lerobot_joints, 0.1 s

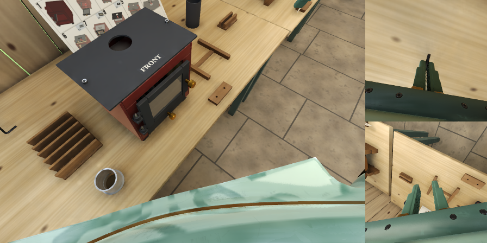R joints 88 70 -58 112 113 -121 7, 519 -400 294, 40 -15 -91, -85 31 -42, 24. L joints 83 59 -91 63 114 -86 71, 535 505 41, 0 0 -100, 67 -74 0, 4. Torso joints 273. Base. Head -14 64. Camera 154 -16 527, 43 -11 -90, -25 -97 0
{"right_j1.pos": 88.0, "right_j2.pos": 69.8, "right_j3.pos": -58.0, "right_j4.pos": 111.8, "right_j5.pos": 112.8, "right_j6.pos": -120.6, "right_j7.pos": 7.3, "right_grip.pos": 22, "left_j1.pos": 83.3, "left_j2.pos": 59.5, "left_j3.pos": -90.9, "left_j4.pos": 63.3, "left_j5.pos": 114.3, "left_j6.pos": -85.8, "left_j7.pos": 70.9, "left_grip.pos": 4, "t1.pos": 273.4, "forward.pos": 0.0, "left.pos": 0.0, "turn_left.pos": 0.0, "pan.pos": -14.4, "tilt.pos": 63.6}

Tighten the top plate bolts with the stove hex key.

{"right_j1.pos": 87.4, "right_j2.pos": 69.5, "right_j3.pos": -57.9, "right_j4.pos": 111.4, "right_j5.pos": 112.5, "right_j6.pos": -120.5, "right_j7.pos": 7.2, "right_grip.pos": 22, "left_j1.pos": 81.7, "left_j2.pos": 59.3, "left_j3.pos": -88.9, "left_j4.pos": 62.9, "left_j5.pos": 113.5, "left_j6.pos": -86.1, "left_j7.pos": 70.8, "left_grip.pos": 0, "t1.pos": 281.7, "forward.pos": -0.1, "left.pos": 0.0, "turn_left.pos": 0.0, "pan.pos": -14.4, "tilt.pos": 63.6}
